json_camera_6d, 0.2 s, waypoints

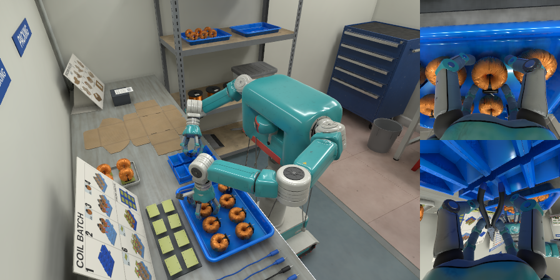R -85 60 1144, -6 98 -16, 55 -10 -83, 41, tips 0 -32 122, 38 0 122, 0 22 121, -19 0 121. L -21 261 977, 2 81 58, -92 -21 33, 68, tips 0 41 123, 41 0 123, 0 -41 123, -41 0 123. Base. Camera 1604, -2 -81 -58
{"right": {"position": [-0.085, 0.060, 1.144], "rotation": [0.831, 0.139, 0.539, 0.554, -0.103, -0.826], "gripper": 0.041, "thumb": [0.000, -0.032, 0.122], "index": [0.038, 0.000, 0.122], "middle": [0.000, 0.022, 0.121], "ring": [-0.019, 0.000, 0.121]}, "left": {"position": [-0.021, 0.261, 0.977], "rotation": [-0.385, 0.546, -0.744, -0.923, -0.207, 0.326], "gripper": 0.068, "thumb": [0.000, 0.041, 0.123], "index": [0.041, 0.000, 0.123], "middle": [0.000, -0.041, 0.123], "ring": [-0.041, 0.000, 0.123]}, "base": [0.000, 0.000, 0.000]}

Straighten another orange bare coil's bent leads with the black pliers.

{"right": {"position": [-0.085, 0.060, 1.144], "rotation": [0.831, 0.139, 0.539, 0.554, -0.103, -0.826], "gripper": 0.026, "thumb": [-0.001, -0.022, 0.118], "index": [0.016, 0.014, 0.116], "middle": [-0.010, -0.009, 0.099], "ring": [0.017, 0.006, 0.088]}, "left": {"position": [-0.021, 0.261, 0.977], "rotation": [-0.385, 0.546, -0.744, -0.923, -0.207, 0.326], "gripper": 0.059, "thumb": [0.000, 0.036, 0.123], "index": [0.036, 0.000, 0.123], "middle": [0.000, -0.036, 0.123], "ring": [-0.036, 0.000, 0.123]}, "base": [0.000, 0.000, 0.000]}
